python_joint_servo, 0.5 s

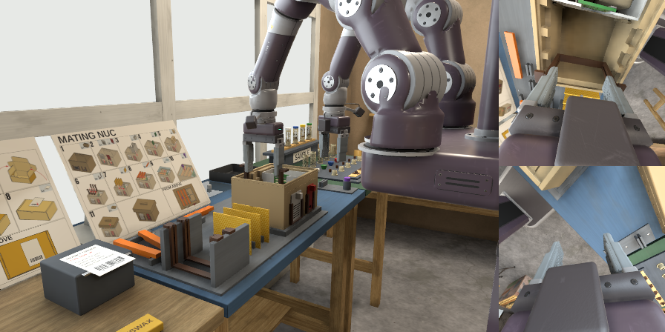R joints 8 14 32 111 0 23 -73, 371 -235 156, 0 0 -100, 90 -43 0, 70. L joints -21 29 22 94 0 34 -64, 440 43 156, 0 0 -100, -100 -9 0, 78. Torso joints 758. Base. Camera -121 855 379, 58 -78 -21, -80 -60 -1
right.servo_j([0.146, 0.238, 0.559, 1.944, 0.000, 0.402, -1.270])
right.gripper.move(0.070)
left.servo_j([-0.368, 0.513, 0.391, 1.639, -0.005, 0.600, -1.114])
left.gripper.move(0.078)
torso.move(0.758)
base.move(0.000, 0.000, 0.000)

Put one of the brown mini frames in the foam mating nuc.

left.servo_j([-0.367, 0.540, 0.411, 1.634, -0.006, 0.554, -1.113])
left.gripper.move(0.086)
base.move(0.000, 0.000, -0.001)
